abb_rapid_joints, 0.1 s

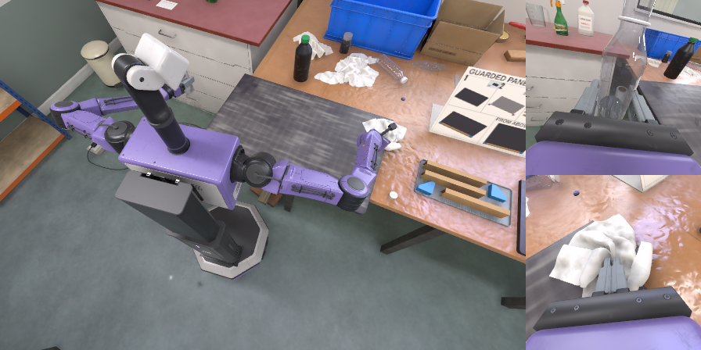R joints 134 96 25 85 30 33 54, 509 -705 855, 64 -46 -61, -59 -81 0, 3. L joints 85 85 69 124 -50 30 115, 565 285 963, 94 -31 -14, -31 -95 0, 50. Torso joints 721. Base. Camera -270 -372 1823, 42 15 -90, 27 -96 -4
T_ROB_R: MoveAbsJ [134.0,96.4,25.2,84.7,30.2,33.4,54.2], vmax, fine, tool0;
T_ROB_R: g_MoveTo 3.1;
T_ROB_L: MoveAbsJ [85.2,84.9,68.7,123.7,-49.7,30.3,114.6], vmax, fine, tool0;
T_ROB_L: g_MoveTo 49.9;
Set_torso [720.8];
Set_base [0.0,0.0,0.0];

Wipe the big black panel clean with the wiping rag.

T_ROB_R: MoveAbsJ [113.5,71.4,24.6,68.4,25.6,21.1,93.8], vmax, fine, tool0;
T_ROB_R: g_MoveTo 0.0;
T_ROB_L: MoveAbsJ [85.4,84.6,68.7,123.5,-49.0,30.2,114.1], vmax, fine, tool0;
T_ROB_L: g_MoveTo 44.0;
Set_torso [719.8];
Set_base [-0.1,0.0,0.0];
